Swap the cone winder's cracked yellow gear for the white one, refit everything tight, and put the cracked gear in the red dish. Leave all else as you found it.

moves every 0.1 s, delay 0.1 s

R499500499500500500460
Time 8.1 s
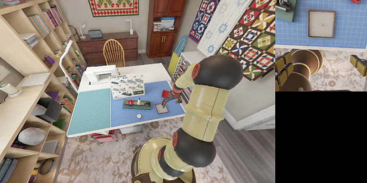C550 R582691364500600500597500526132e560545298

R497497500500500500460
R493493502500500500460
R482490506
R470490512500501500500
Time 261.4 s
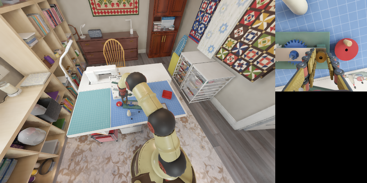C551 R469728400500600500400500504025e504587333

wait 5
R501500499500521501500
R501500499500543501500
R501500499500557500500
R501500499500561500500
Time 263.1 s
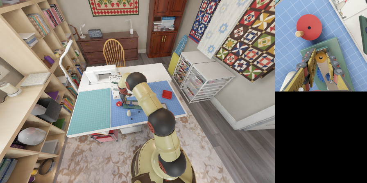C551 R469728400500600500549500587025e504587333

R501500499500564500500
R501500499501563501500
R501500499501563501500
R501500499500563500500
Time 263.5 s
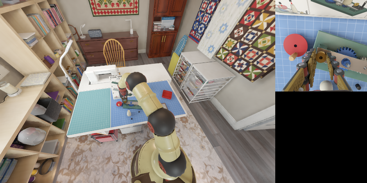C551 R469728400500600500599500516025e504587333

R501500499500563500500
R501500499500563501500
R501500499500563500500
R501500499500563500500
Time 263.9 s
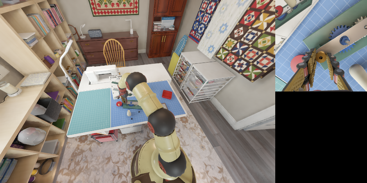C551 R469728400500600500574500433025e504587333

R501500499500563500500
R501500499500563500500
R501500499500560500500
R501500499500553500500
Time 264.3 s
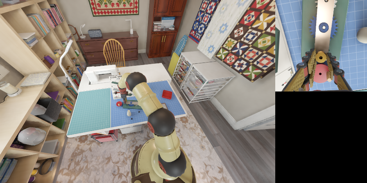C551 R469728400500600500494500400025e504587333

R501500499500533500500
hold
hold
R501500499500500500500
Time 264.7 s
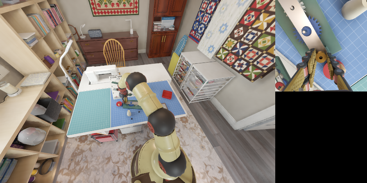C551 R469728400500600500447500415025e504587333

hold
R501500499500500500515
R502500499500500500510
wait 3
R501500499
hold
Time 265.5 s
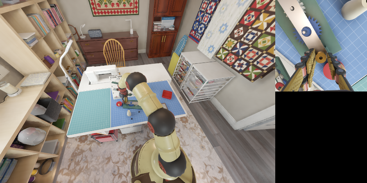C551 R469728400500600500447500415033e504587333

hold
R501500499501497500500
R501500499500479500500
R502500499500459500500
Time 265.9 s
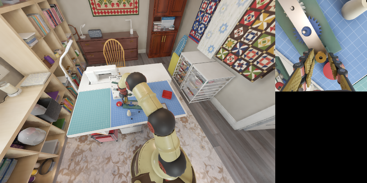C551 R469728400500600500448500414035e504587333

R502500500500445500500
R502500499500440500500
R501500499500437500500
R501500499500437500500
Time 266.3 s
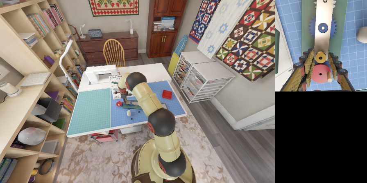C551 R469728400500600500515500401035e504587333

R501500500500437500500
R501500500500437500500
R502500500500437500500
R502500500500437500500
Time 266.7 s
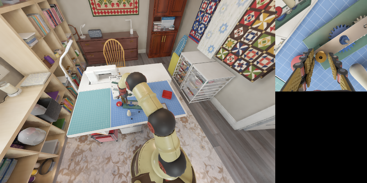C550 R469728400500600500586500449035e504587333

R501500500500437500500
R501500500500437500500
R501500499500437500500
R501500500500436500500
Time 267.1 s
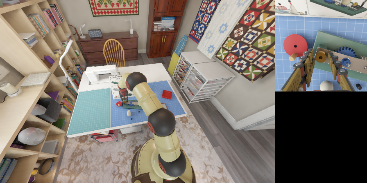C550 R469728400500600500593500536035e504587333

R500500500500436500500
R500500500500437500500
R501500499500437500500
R501500499500437500500
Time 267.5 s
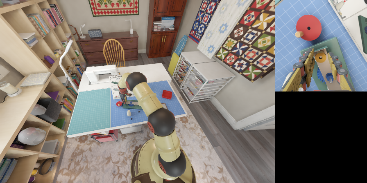C551 R469728401499600500530500595035e504587333

R501500499500437500500
R501500499500437500500
R501500498501437500500
R501500499501437500500
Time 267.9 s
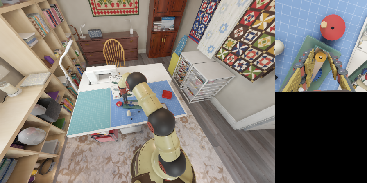C550 R469728401500600500445500583035e504587333

R501500499500440500500
R501500499500448500500
R501500499500468500500
R501500499500487500500
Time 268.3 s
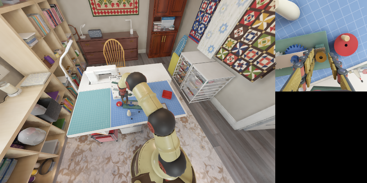C550 R469728400500600500401500515035e504587333

hold
hold
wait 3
R502500499
hold
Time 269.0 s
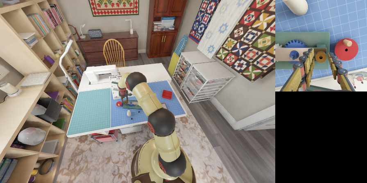C550 R469728400500600500400500504035e504587333

hold
hold
R501500500500500500486
hold
hold
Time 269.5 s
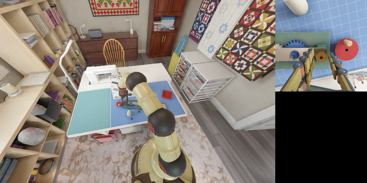C550 R469728400500600500400500504035e504587333

hold
hold
hold
hold
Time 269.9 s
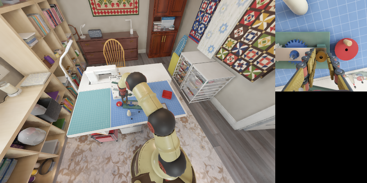C551 R469728400500600500400500504026e504587333

hold
R501500499500500500493
R501500499500500500504
R501500499500511500500
R502500499500532501500
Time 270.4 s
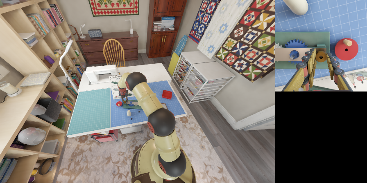C551 R469728400500600500400500504026e504587333

R502500499500549501500
R502500499500558500500
R501500499500562500500
R501500500500563500500
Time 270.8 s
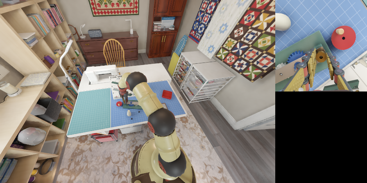C551 R469728400499600500419500559025e504586333

R502500500500563500500
R502500500500563500500
R502500500500564500500
R502500500500564500500
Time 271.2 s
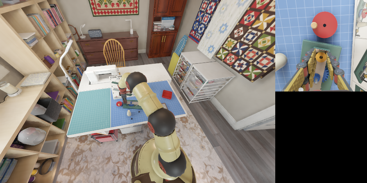C550 R469728400500600500496500600025e504586333

R502500500500563500500
R502500500500563500500
R502500500500563500500
R503500499500563500500
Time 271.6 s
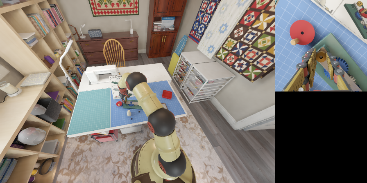C550 R469728400500600500575500566025e504587333

R503500499500563500500
R503500499500564500500
R503500499500564500500
R503500499500563500500
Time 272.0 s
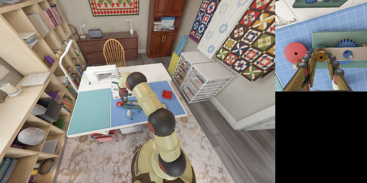C551 R469728400500600500598500482025e505586333

R503500499500563500500
R502500499500563500500
R502500499500563500500
R502500499500563499500
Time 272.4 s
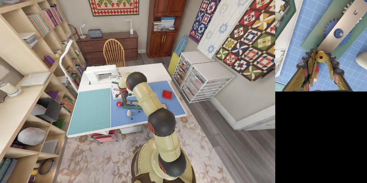C551 R469728400499600500548500412025e505586333

R502500499500562499500
R502500498500558500500
R502500498500544500500
R502500498500522500500
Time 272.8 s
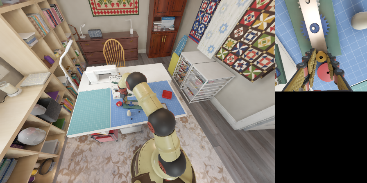C551 R469728400499600500464500407025e505586333

hold
hold
R501500499500500500500
hold
hold
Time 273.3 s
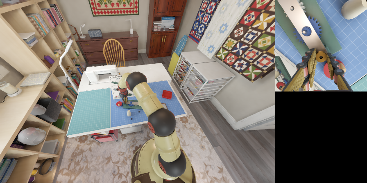C551 R469728400499600500446500416025e504586332

hold
R501500499500500500500
hold
hold
hold
R501500499500500500515
R501500499500500500510
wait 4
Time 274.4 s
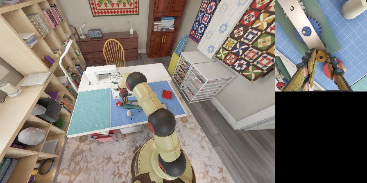C551 R469728400499600500446500416027e504586333

hold
R502500500500486500500
R502500499500466500500
R502500499500449500500
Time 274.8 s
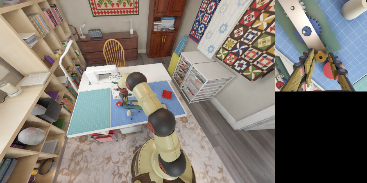C550 R469728400499600500452500412035e504586333

R502500498500441500500
R502500499500438500500
R502500499500437500500
R501501500500437500500
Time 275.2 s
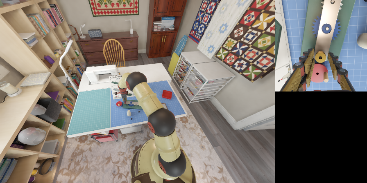C550 R469728400499600500528500404035e504586333

R501501500500437500500
R501500500500437500500
R501500500500436500500
R501500499500436500500
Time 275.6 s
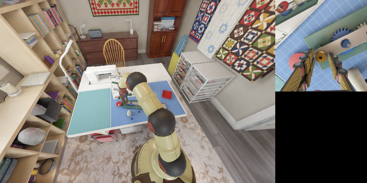C551 R469728400500600500592500461035e504587333

R501500499500437500500
R501500499500437500500
R501500500500437500500
R501501500500437500500
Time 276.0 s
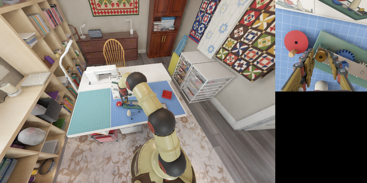C550 R469728400500600500588500548035e504587333

R501500500500437500500
R501500499500437500500
R501500499500437501500
R501501499500437501500
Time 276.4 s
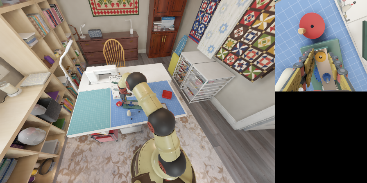C551 R469728400500600500517500598035e504587333

R501501499501437500500
R501500499501437500500
R500500499500437500500
R501500499500439500500
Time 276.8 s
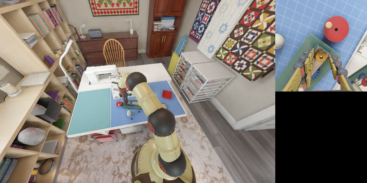C551 R469728400500600500434500575035e504587333

R501500499500443500500
R501500499500459500500
R501500500500480500500
R501500499
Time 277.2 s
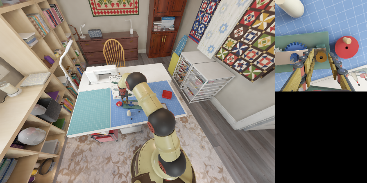C551 R469728400500600500400500509035e504587333

hold
R501500499500500500486
hold
hold
hold
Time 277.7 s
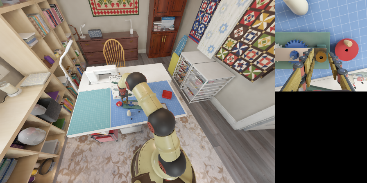C550 R469728400500600500400500503035e504587333

hold
hold
hold
R502500499500500500493
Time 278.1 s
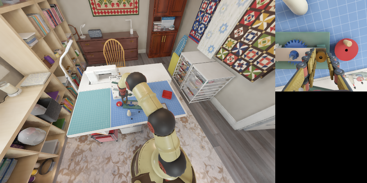C551 R469728400500600500400500503026e504587333

R502500499500501500504
R502500499500514500500
R502500499500534500500
R502500500500550500500
R502500500500559500500
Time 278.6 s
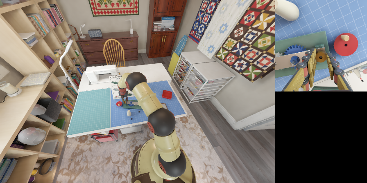C551 R469728400500600500406500533025e504587333

R502500500500563500500
R502500499500564500500
R502500499501564500500
R503500499501564500500
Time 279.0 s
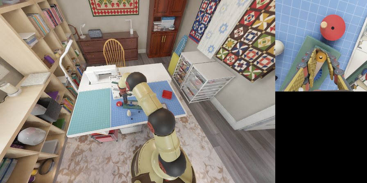C551 R469728400500600500465500594025e504587333

R503500499500564500500
R503500499500564500500
R503500499500564500500
R502500499500564500500
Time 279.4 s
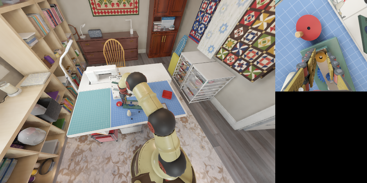C551 R469728400500600500551500586025e505587333

R502500499500564500500
R502500499500564500500
R502500499500564500500
R502500499500564500500
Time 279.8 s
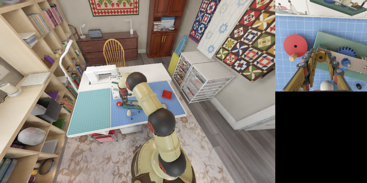C551 R469728400500600500599500514025e504587333

R502500499500564500500
R502500499500564500500
R502500499500564500500
R502500499500563500500
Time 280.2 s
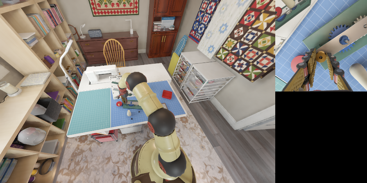C550 R469728400500600500573500431025e504587333

R502500499500563500500
R502500499500564500500
R502500499500562500500
R502500499500558500500
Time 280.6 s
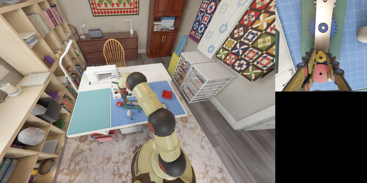C551 R469728400499600500492500400025e505587333

R502500499500542500500
R502500499500521500500
hold
hold
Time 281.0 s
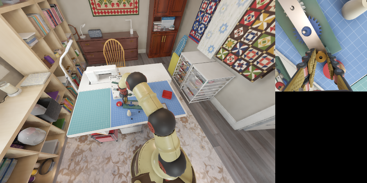C551 R469728400499600500447500415025e505587333

R501500499
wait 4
R501500499500500500514
R501500499500500500510
hold
hold
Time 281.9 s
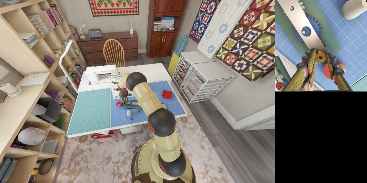C551 R469728400499600500447500415026e504587333

hold
hold
R502500500500490500500
R502500500500471500500
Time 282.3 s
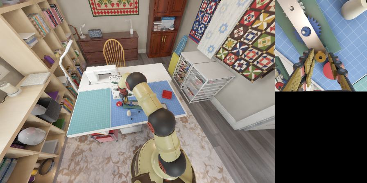C550 R469728400499600500448500415035e504587333

R502500499500453500500
R502500499500442500500
R502500499500438500500
R502500500500437500500
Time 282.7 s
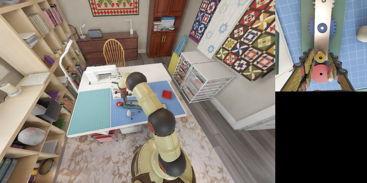C550 R469728400500600500513500401035e504587333

R501500500500437500500
R501501499500437500500
R501501499500437500500
R502500499500437500500
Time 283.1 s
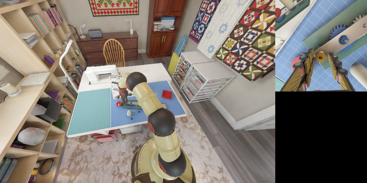C551 R469728400500600500585500448035e504587333

R501500500500437500500
R501500500500437500500
R501501500500436500500
R501500500500436500500
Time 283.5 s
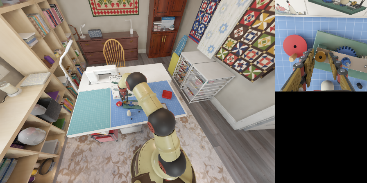C550 R469728400500600500594500534035e504587333

R501500499500437500500
R501500499500437500500
R501500499500437500500
R501500500500437500500
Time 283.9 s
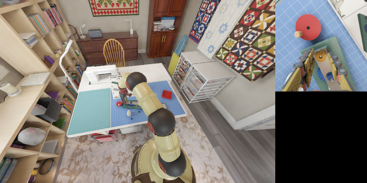C550 R469728400500600500532500595035e504587333

R500500500500437500500
R501501499500437500500
R501501499500437500500
R501500499500437500500
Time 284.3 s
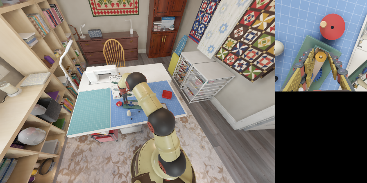C551 R469728400500600500447500584035e504587333

R501500499500439501500
R501500498500442501500
R501500499500454500500
R500500499500475500500
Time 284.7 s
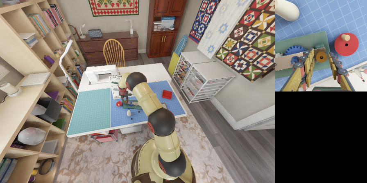C551 R469728400500600500401500516035e504587333

hold
hold
hold
R502500500500501500486
hold
